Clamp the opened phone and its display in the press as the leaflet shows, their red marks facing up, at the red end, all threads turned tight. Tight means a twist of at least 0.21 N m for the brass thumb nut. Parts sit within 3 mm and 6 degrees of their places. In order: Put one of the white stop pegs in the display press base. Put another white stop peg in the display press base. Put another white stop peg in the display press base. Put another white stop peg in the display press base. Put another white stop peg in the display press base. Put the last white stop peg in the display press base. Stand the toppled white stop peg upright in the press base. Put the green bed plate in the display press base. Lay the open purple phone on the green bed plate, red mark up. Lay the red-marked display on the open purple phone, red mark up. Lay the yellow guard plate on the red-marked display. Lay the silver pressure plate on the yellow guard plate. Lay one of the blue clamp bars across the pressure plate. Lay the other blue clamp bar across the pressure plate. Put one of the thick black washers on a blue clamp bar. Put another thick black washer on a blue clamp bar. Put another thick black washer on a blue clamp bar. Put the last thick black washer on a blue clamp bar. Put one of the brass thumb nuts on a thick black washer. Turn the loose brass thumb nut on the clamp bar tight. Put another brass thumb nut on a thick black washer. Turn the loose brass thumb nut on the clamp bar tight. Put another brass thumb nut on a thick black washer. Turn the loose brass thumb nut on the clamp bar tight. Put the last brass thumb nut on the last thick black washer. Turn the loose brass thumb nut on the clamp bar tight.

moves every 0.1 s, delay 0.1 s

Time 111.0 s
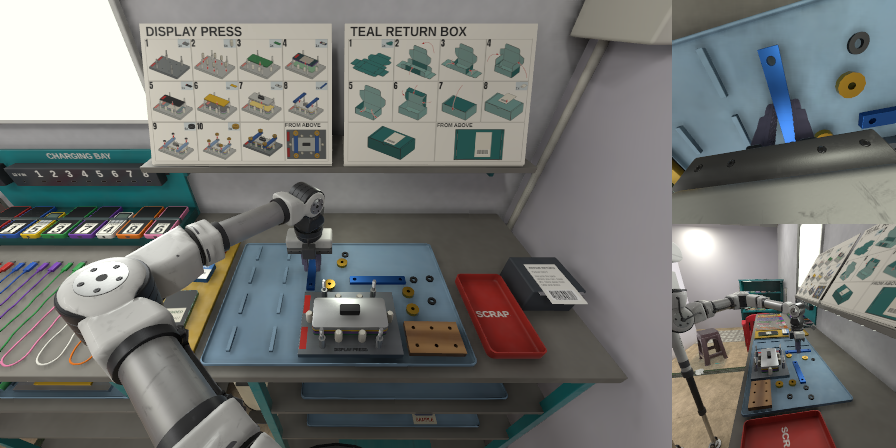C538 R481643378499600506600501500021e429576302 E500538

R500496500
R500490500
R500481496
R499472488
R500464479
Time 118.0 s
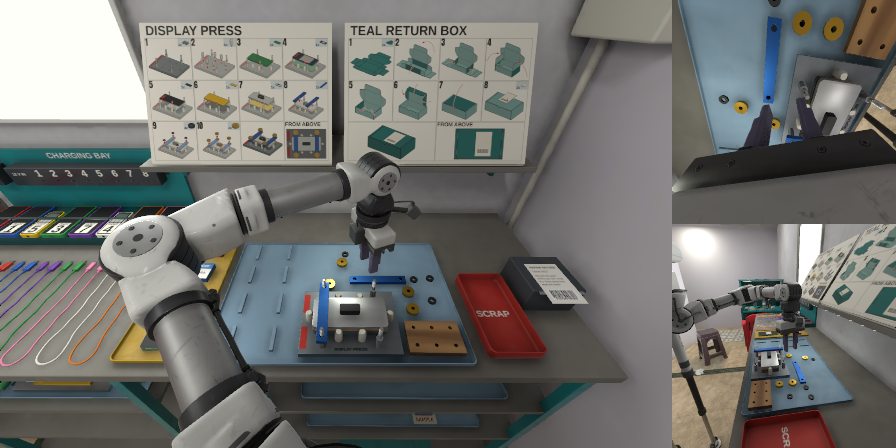C538 R518619362500600501529501404034e442567314 E500538

R513520511500518500500
R509529508
R504528504
R501519502
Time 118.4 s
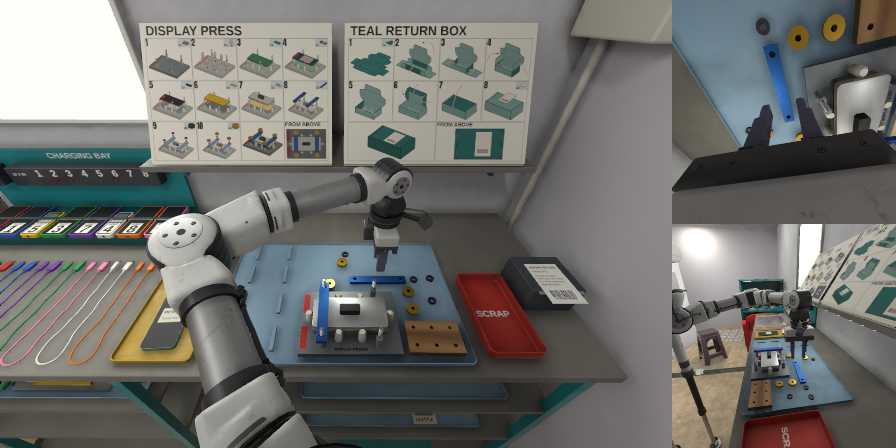C538 R524627368500600500500500400034e448572320 E500538

R500510500
hold
hold
hold
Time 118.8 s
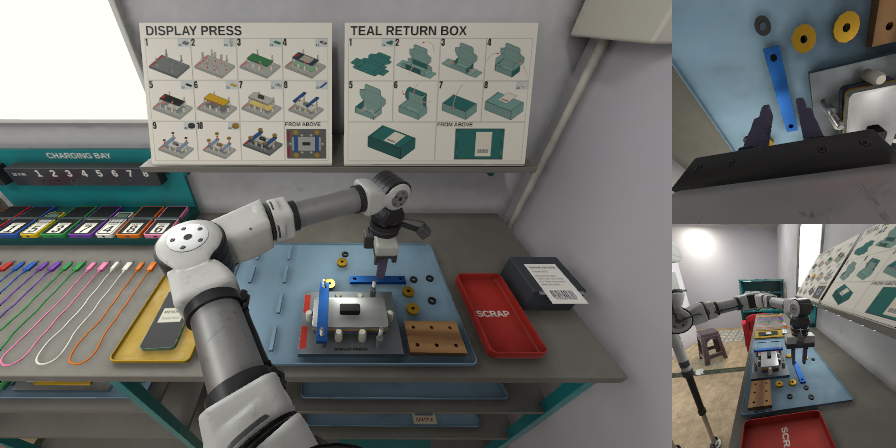C538 R525632368500600501500501400034e448574320 E500538

R500507500
R501514500
R501519500
R501519501
R500516500
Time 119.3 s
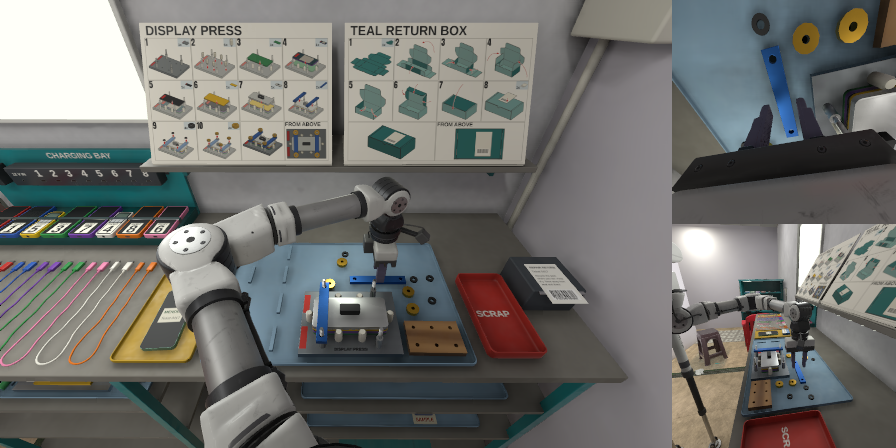C538 R525637368500600501500501400034e448576321 E500538

R500512500500500500478
R500506500
hold
hold
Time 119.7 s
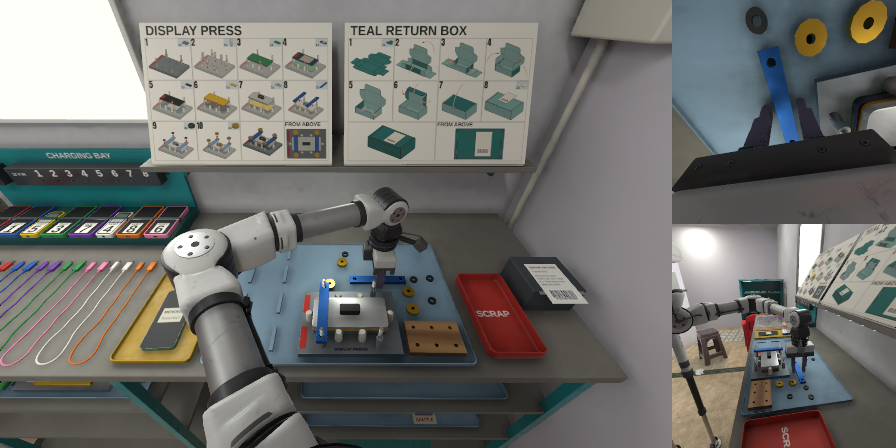C538 R525642368500600501500501400034e448579321 E500538

hold
hold
R500499500
R500493500
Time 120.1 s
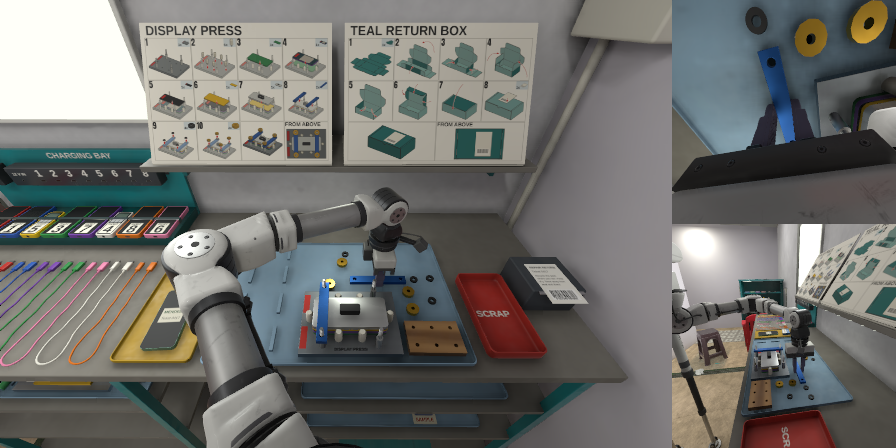C538 R525642368500600501500501400021e448579321 E500538

R500483500
R500467500
R500455500e502481499
R499456495
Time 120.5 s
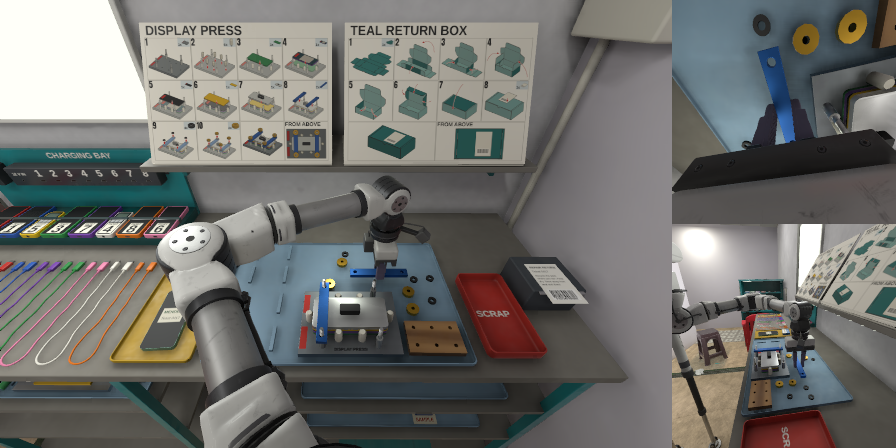C538 R525633368500600501500501400021e448575320 E500538

R498465490500496501500
R497478485500481501500
R496488482500465500500
R495495476500456499500
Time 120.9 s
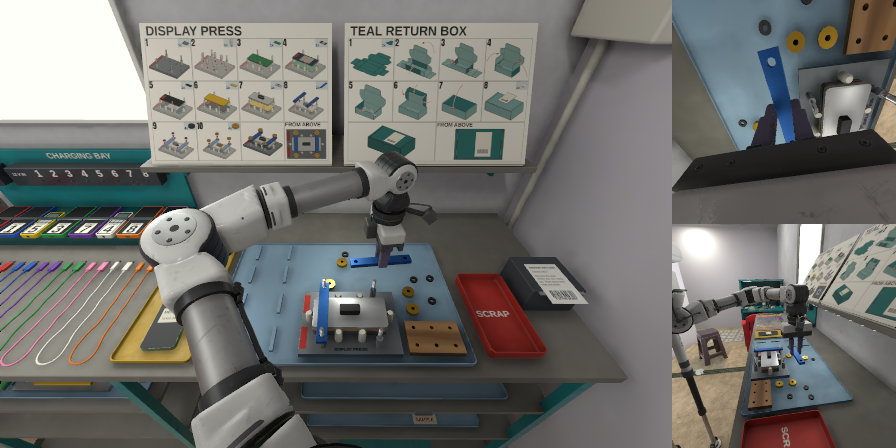C538 R524620363499600501518501402021e447568319 E500538

R494498471499453499500
R494500468499452500500
R494500467499451500500
R494500468500452500500e487486483
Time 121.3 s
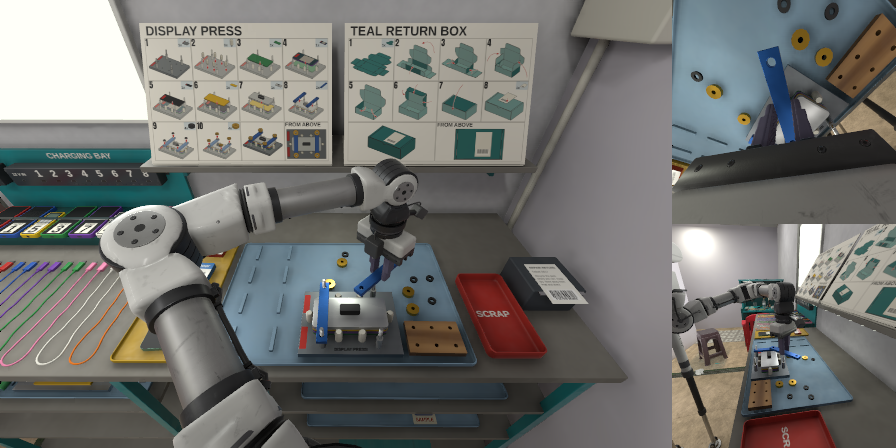C538 R522619352500600501575501434021e442563313 E500538

R494500469500454500500e489487484
R495500475500461500500
R497501482499470500500
R498503490499482500500
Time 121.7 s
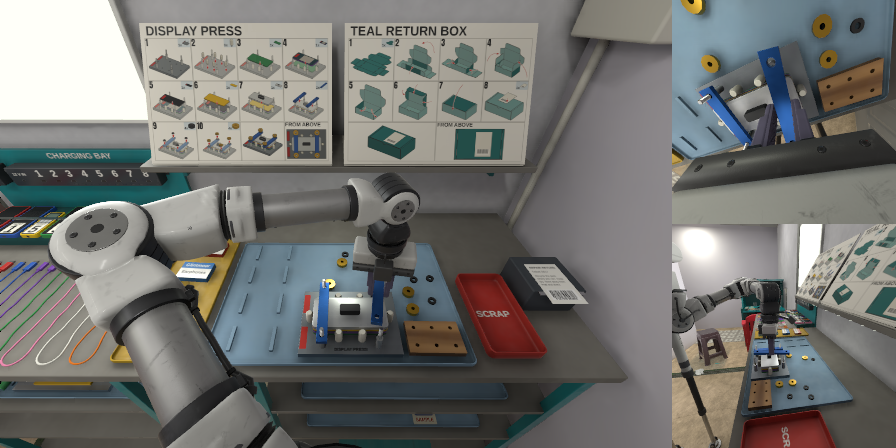C538 R520619340500600501599500489021e437557306 E500538

R499505494
R499504497500498500500
hold
hold
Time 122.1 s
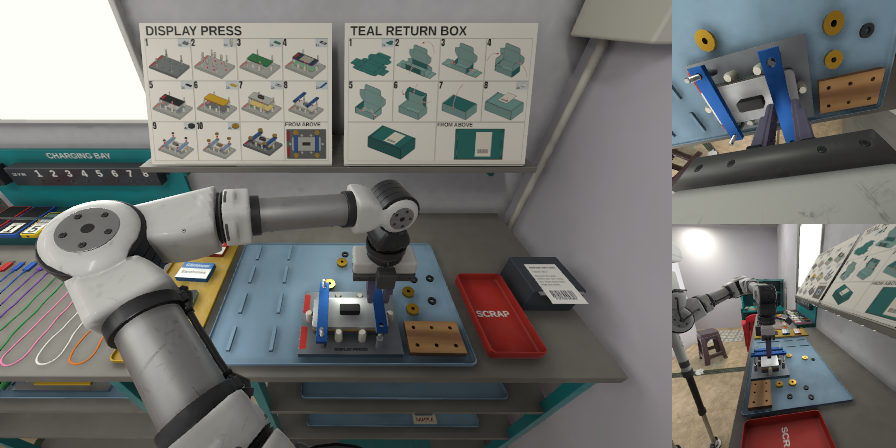C538 R520621338500600501600500500021e436555304 E500538

hold
R501500501
R501503501500501500500
R502505502
R501505501
R500505500
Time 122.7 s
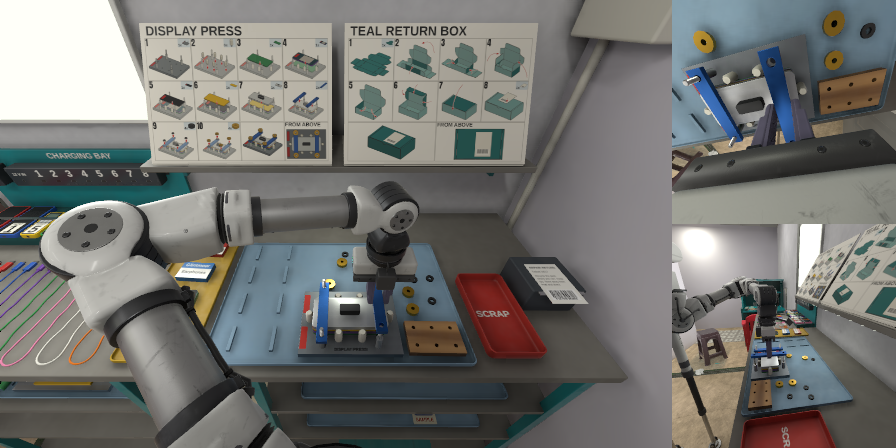C538 R520622338500600501600500500021e436556305 E500538

R500506500
R500506500
R500505500
R500505500
